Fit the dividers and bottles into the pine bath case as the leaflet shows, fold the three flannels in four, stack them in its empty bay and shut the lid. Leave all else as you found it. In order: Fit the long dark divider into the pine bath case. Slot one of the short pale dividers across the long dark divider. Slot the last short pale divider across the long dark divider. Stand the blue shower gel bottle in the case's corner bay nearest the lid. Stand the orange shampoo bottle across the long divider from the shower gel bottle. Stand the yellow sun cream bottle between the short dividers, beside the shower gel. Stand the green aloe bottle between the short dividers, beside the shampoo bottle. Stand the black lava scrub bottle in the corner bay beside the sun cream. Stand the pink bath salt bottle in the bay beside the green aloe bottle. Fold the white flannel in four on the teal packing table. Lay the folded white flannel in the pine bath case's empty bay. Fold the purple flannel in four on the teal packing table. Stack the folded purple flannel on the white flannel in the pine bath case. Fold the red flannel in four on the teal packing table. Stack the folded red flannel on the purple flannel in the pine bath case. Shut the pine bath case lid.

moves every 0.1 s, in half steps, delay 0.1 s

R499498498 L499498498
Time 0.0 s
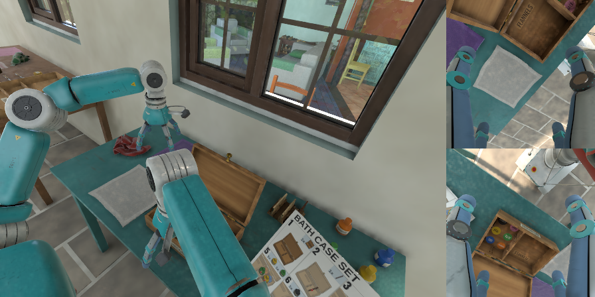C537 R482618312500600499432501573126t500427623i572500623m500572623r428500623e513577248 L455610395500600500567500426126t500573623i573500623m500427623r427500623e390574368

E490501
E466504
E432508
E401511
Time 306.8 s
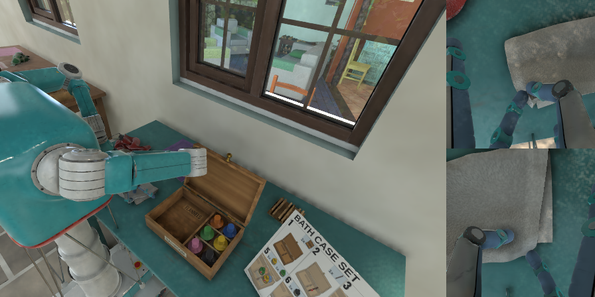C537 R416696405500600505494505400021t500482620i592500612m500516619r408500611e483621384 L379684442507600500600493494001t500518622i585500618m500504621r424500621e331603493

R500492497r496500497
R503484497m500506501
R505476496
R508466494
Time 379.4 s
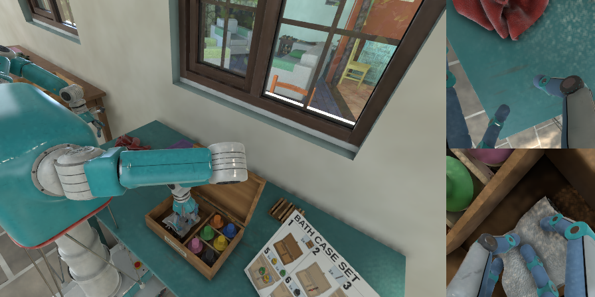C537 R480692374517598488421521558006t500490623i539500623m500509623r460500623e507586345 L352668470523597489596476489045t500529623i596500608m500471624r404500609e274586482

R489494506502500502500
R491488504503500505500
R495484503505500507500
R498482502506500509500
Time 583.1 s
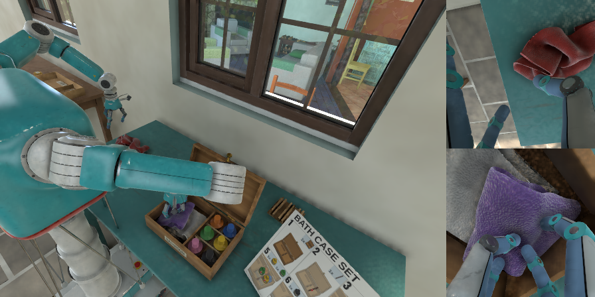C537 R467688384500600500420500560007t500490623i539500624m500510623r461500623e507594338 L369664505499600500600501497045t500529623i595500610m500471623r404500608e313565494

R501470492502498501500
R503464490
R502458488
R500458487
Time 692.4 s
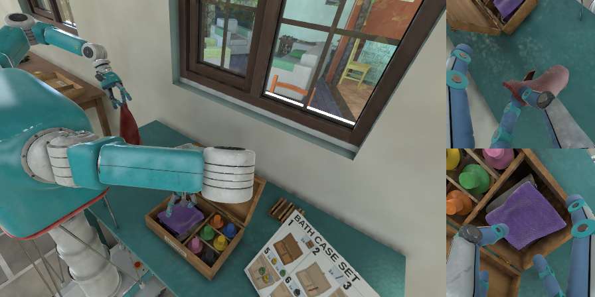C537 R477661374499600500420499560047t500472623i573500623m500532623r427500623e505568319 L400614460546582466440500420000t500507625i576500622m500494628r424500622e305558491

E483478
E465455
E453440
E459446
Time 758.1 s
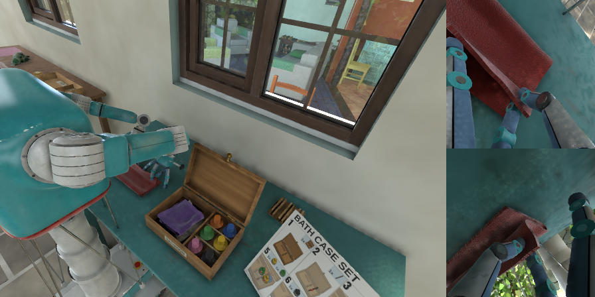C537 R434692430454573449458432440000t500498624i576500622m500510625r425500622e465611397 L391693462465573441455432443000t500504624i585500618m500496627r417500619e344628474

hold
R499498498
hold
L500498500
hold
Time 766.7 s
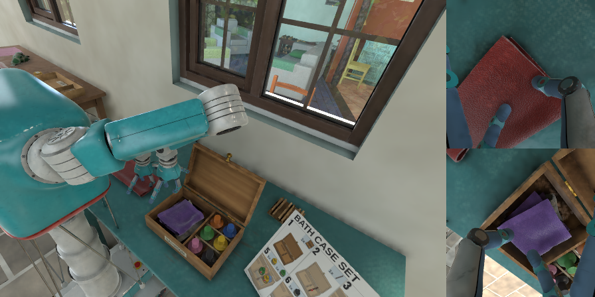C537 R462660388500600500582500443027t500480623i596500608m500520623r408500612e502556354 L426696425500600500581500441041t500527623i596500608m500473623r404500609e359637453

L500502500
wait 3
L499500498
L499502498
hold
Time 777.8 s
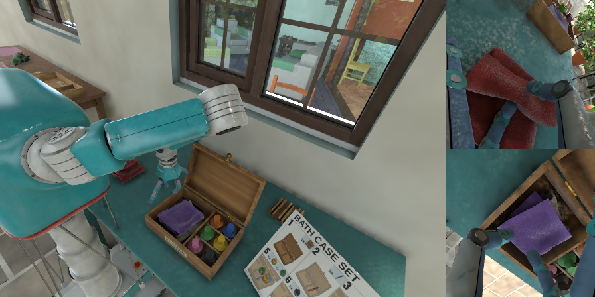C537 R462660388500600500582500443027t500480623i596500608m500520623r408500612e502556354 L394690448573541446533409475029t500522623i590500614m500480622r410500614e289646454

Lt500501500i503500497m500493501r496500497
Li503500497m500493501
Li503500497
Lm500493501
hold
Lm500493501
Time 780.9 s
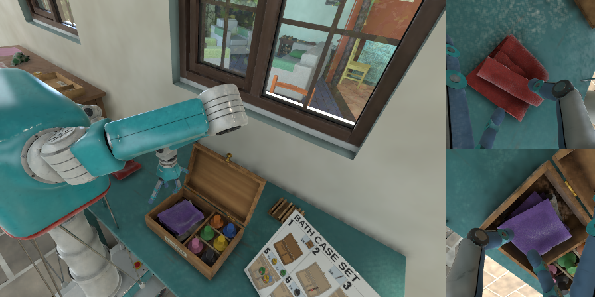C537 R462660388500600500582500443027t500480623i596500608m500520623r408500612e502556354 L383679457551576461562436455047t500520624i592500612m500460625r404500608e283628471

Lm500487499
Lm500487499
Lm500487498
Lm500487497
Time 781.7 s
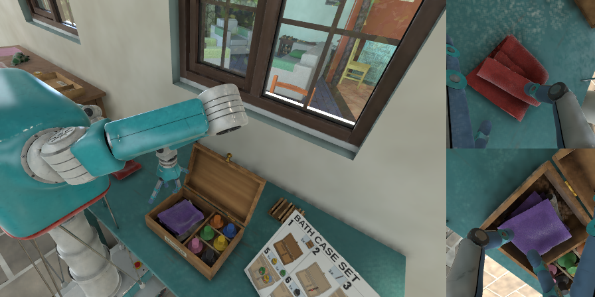C537 R462660388500600500582500443027t500480623i596500608m500520623r408500612e502556354 L383679457551576461562435455069t500515623i592500612m500433622r404500608e283628471

L501498497504500502500m500496499
L502496496505500504500m500496499
L504496495508500509500
L507498491511500514500m500497500
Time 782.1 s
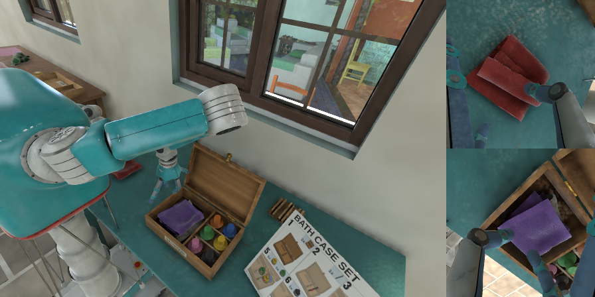C537 R462660388500600500582500443027t500480623i596500608m500520623r408500612e502556354 L383679457550578462562437453074t500515623i592500612m500428621r404500608e284628472

L511496487514500520500m500497500
L511496484517500525500m500497499
L514496485521500527500m500496499
L513496483524500530500m500496498
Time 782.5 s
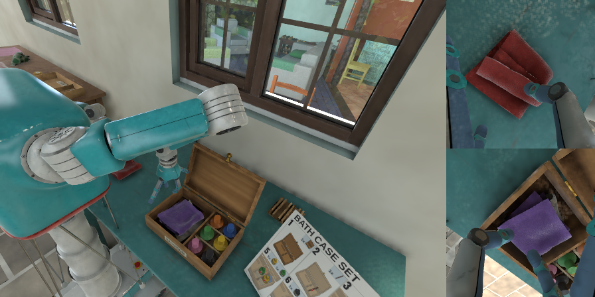C537 R462660388500600500582500443027t500480623i596500608m500520623r408500612e502556354 L385679454539587471570452448078t500515623i592500612m500424620r404500608e292628475

L515496482524500530500m500496499
L515496482523500531500i503500497m500496498
L515498482523498531500m500497499
L515498482522498529500m500498499
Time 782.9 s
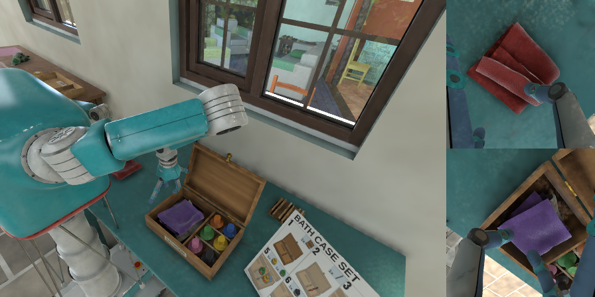C537 R462660388500600500582500443027t500480623i596500608m500520623r408500612e502556354 L387679451518597487578478442082t500515623i592500612m500419619r404500608e308630478

L515504482520500526500
L514514485519500524500
L514524485515500521500
L514530485513500518500e557502487
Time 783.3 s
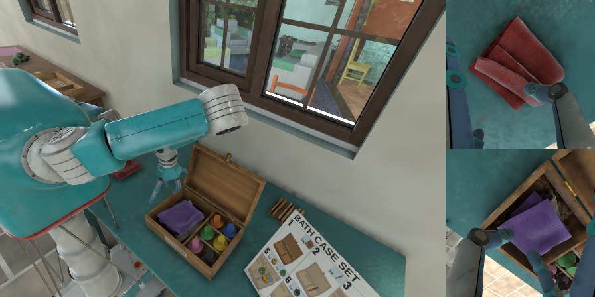C537 R462660388500600500582500443027t500480623i596500608m500520623r408500612e502556354 L390681448498600502580503441084t500515623i592500613m500417618r404500608e325631477

L512534488510500513500e550494494
L509534492508500509500e537498492
L502534496504500507500
L496530500
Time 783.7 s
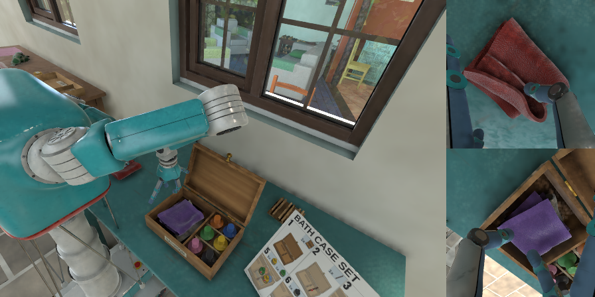C537 R462660388500600500582500443027t500480623i596500608m500520623r408500612e502556354 L393689446487599510579516441084t500515623i592500613m500417618r404500608e335631475

L486520508
L478510513
L478502513
L481498511
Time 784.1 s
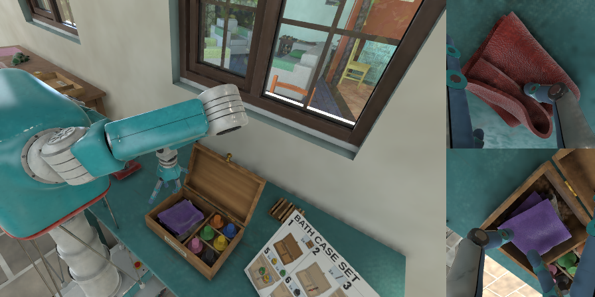C537 R462660388500600500582500443027t500480623i596500608m500520623r408500612e502556354 L390694448486598511579518442084t500515623i592500613m500417618r404500608e333632475

L488496507
L491498505
hold
hold
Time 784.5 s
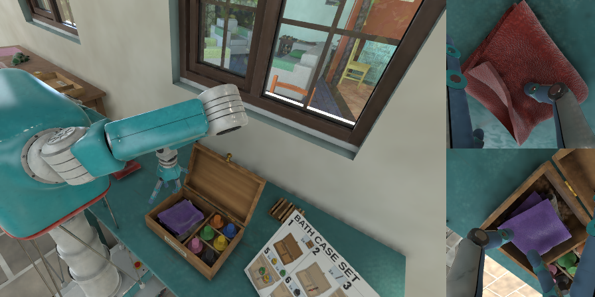C537 R462660388500600500582500443027t500480623i596500608m500520623r408500612e502556354 L387694450486598511579518442084t500515623i592500613m500417618r404500608e330631476

hold
hold
hold
L498492501
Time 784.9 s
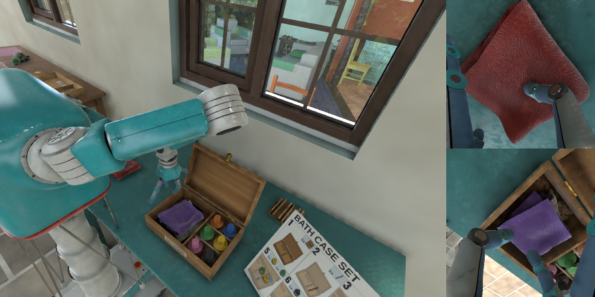C537 R462660388500600500582500443027t500480623i596500608m500520623r408500612e502556354 L387694450486598510579518442084t500515623i592500613m500417618r404500608e330631476

L495486503499500498500
L491476505497500495500
L486468508496500493500
L482458513493502492500
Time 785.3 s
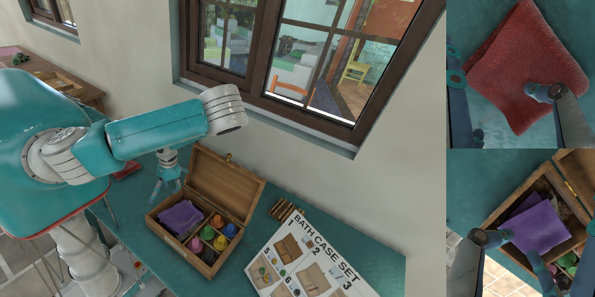C537 R462660388500600500582500443027t500480623i596500608m500520623r408500612e502556354 L386690451488599509580515441084t500515623i592500613m500417618r404500608e328630478

L476452519492500491500
L467454527491500489500
L458458532492500491500
L454462536495500491500
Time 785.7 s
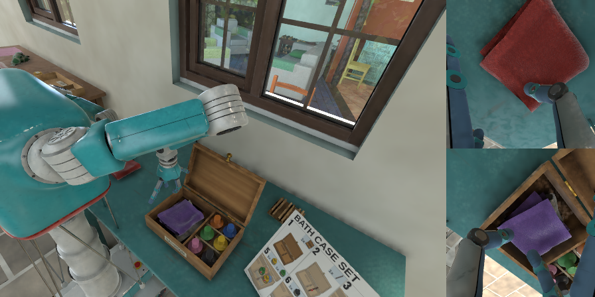C537 R462660388500600500582500443027t500480623i596500608m500520623r408500612e502556354 L381681455496600503580505440084t500515623i592500613m500417618r404500608e318625482

L453466539496500493500
L450468541494500494500
L448470542494500494500
L448470542496500493500
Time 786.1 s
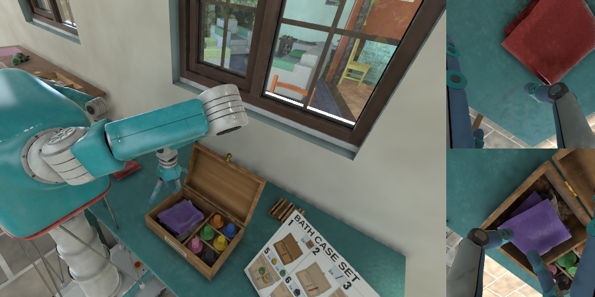C537 R462660388500600500582500443027t500480623i596500608m500520623r408500612e502556354 L370675464501600499580499440084t500515623i592500613m500417618r404500608e303616486

L448470542496500493500
L449468539494500494500
L450468541494500494500
L451472538496500493500
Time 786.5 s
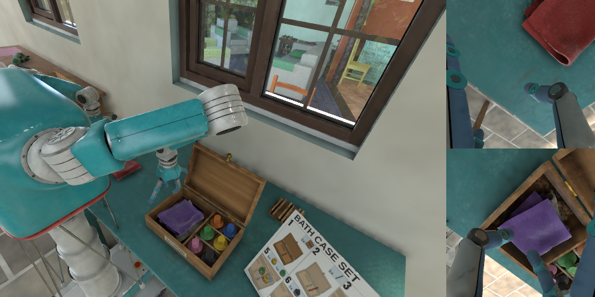C537 R462660388500600500582500443027t500480623i596500608m500520623r408500612e502556354 L360668473506600496580493440084t500515623i592500613m500417618r404500608e287606485

L454474536496500493500
L462476530497500495500
L470480524498500497500
L480488517496500498500
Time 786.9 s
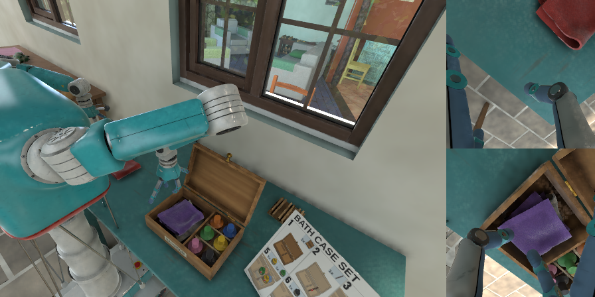C537 R462660388500600500582500443027t500480623i596500608m500520623r408500612e502556354 L351663480510599493580488441084t500515623i592500613m500417618r404500608e275595482

L487492510
hold
hold
hold
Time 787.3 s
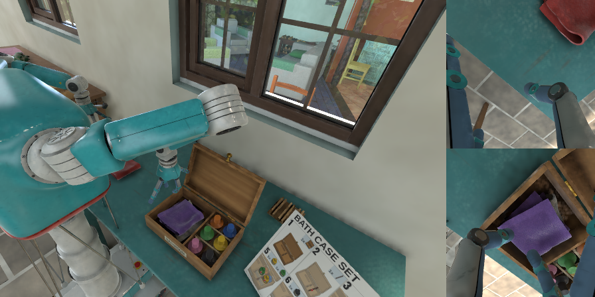C537 R462660388500600500582500443027t500480623i596500608m500520623r408500612e502556354 L349662482511599492579486441084t500515623i592500613m500417618r404500608e272592480

hold
Rt500508501i496500504m500507500r496500497
Ri488500509r505500504
Rt500508501m500507500r509500507
Rt500508499i488500508m500508500r511500508
Ri487500507m500508500r508500506
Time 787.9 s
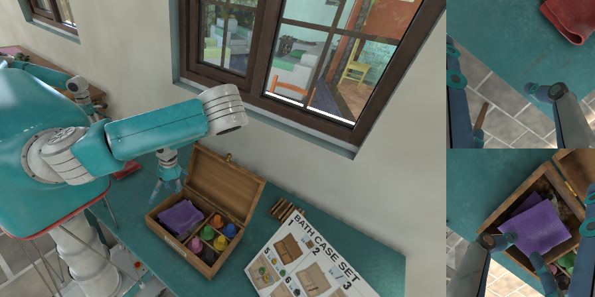C537 R462660388500600500582500443026t500487624i588500615m500526623r410500614e502556354 L349662482511599492579486441084t500515623i592500612m500417618r404500608e272592480

Ri488500506m500509500r505500503
Rm500509500
Rm500507500r499500500
Rr496500498
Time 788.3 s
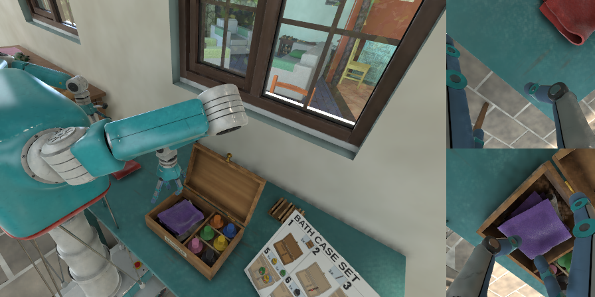C537 R462660388500600500582500443029t500493623i575500622m500535623r420500621e502556354 L349662482511599492579486441084t500515623i592500612m500417618r404500608e272592480

Rr496500498
Rr501500500
Rr501500500
Rr502500501
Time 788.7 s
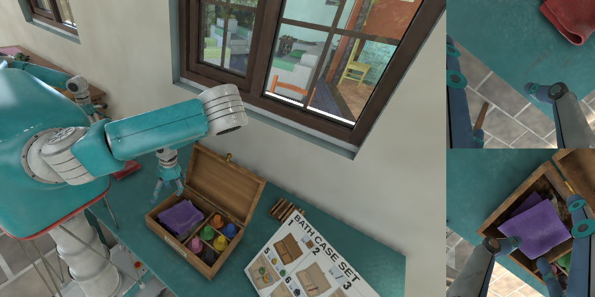C537 R462660388500600500582500443033t500493623i573500623m500539623r418500619e502556354 L349662482511599492579486441084t500515623i592500612m500417618r404500608e272592480

R497498502501500502500r505500502
R490500506r506500503
R482502513
R474504520501502502500r505500502
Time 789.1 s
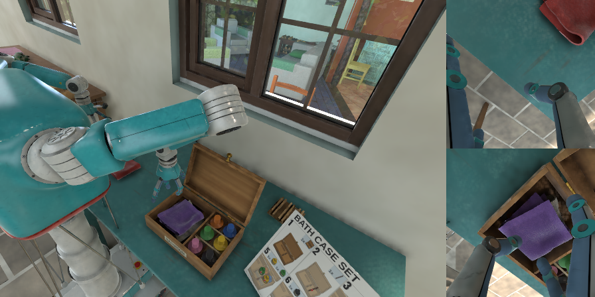C537 R461660388499600500582501443033t500493623i573500623m500539623r423500621e502556354 L349662482511599492579486441084t500515623i592500612m500417618r404500608e272592480

R466506529504502502500r503500501
R458508534505502504500
R452508540503502505500
R448510542503502505500e479518559
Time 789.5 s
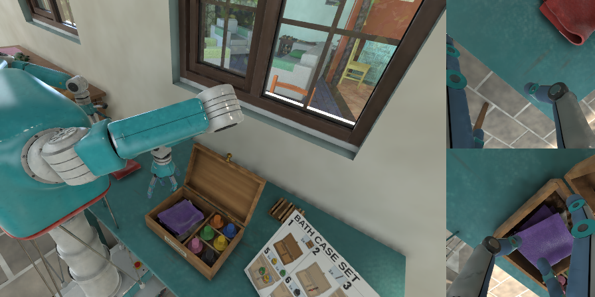C537 R454662394498600502582503443033t500493623i573500623m500539623r427500623e500559362 L349662482511599492579486441084t500515623i592500612m500417618r404500608e272592480

R449510544505500504500
R449510544505500504500
R448510542503502505500
R448510542503502505500
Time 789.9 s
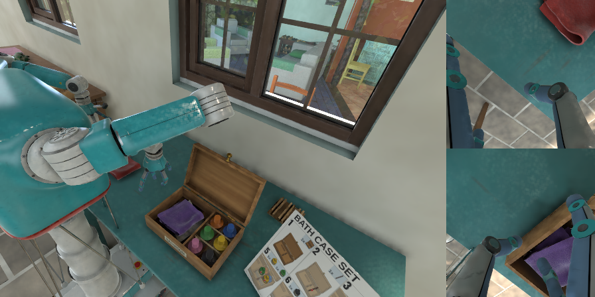C537 R444665404494600504581507442033t500493623i573500623m500539623r427500623e495564375 L349662482511599492579486441084t500515623i592500612m500417618r404500608e272592480

R448508542505502504500e473524544
R448510542506502506500e468520544
R448512542
R449514544503500505500
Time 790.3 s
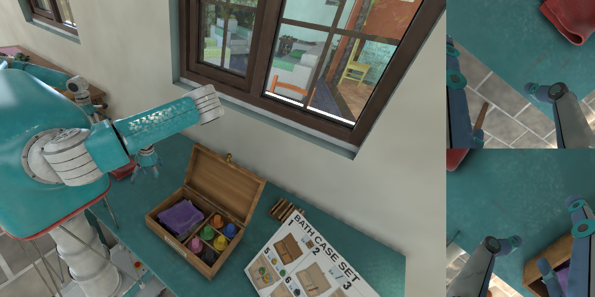C537 R432667413491599507580512441033t500493623i573500623m500539623r427500623e489569385 L349663482511599492579486441084t500515623i592500612m500417618r404500608e272592480

R451518543503500505500
R453520542505500504500
R452522540505500504500
R452524540505500504500
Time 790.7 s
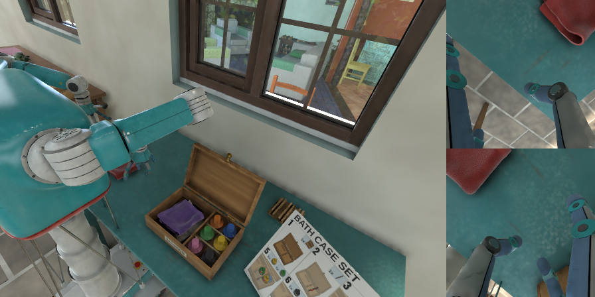C537 R422671423488599509580516441033t500493623i573500623m500539623r427500623e482576393 L349662482511599492579486441084t500515623i592500612m500417618r404500608e272592480

R452524540503500505500
R452524540503500505500e456528531
R452524540e456528528
R452524540504500502500e458536523
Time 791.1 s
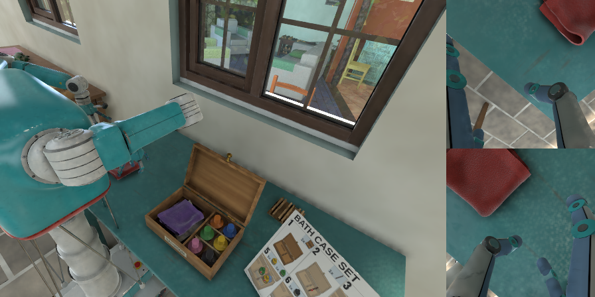C537 R411677432484598511579520442033t500493623i573500623m500539623r427500623e473583399 L349662482511599492579486441084t500515623i592500612m500417618r404500608e272592480

R453526539505500504500e460538519
R457526537e459534517
R464532530502500503500e461536513
R470532524
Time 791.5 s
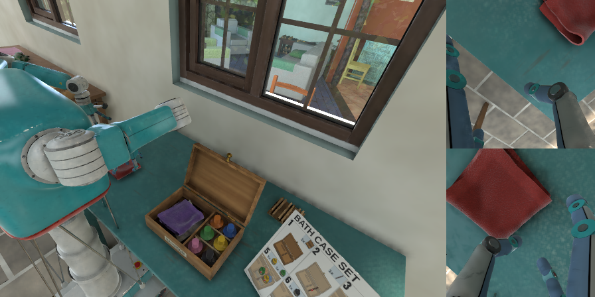C537 R401683440482597514578523442033t500493623i573500623m500539623r427500623e464591404 L349663482511599492579486441084t500515623i592500612m500417618r404500608e272592480

R483534515
R490530506503502501500
R495520503
R497510502
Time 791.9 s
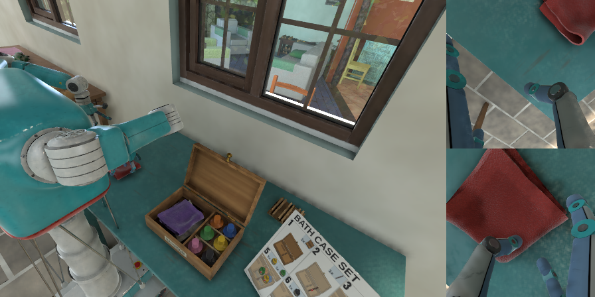C537 R397691444481597515578524442033t500493623i573500623m500539623r427500623e458597405 L349662482511599492579486441084t500515623i592500612m500417618r404500608e272592480

R500504500
hold
R499498498
hold
